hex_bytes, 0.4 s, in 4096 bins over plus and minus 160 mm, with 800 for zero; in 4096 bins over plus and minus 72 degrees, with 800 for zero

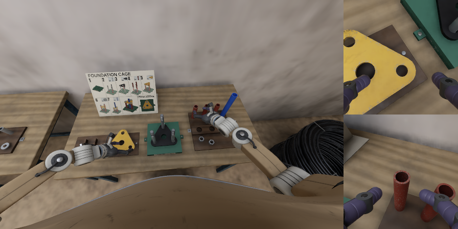R 168 628 434, -32 56 77, 92 0 39, 48, tips 0 -32 146, 0 32 146. L -265 697 235, 31 85 43, 90 -12 -42, 80, tips 0 49 146, 0 -48 146. Base. Head -5 57. Camera 774, 0 84 54, 100 0 0

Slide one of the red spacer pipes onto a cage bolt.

8008008008008008009EA8008008008008008007EC7FF8127F67F47FB5CD800800800800800800800800800800800
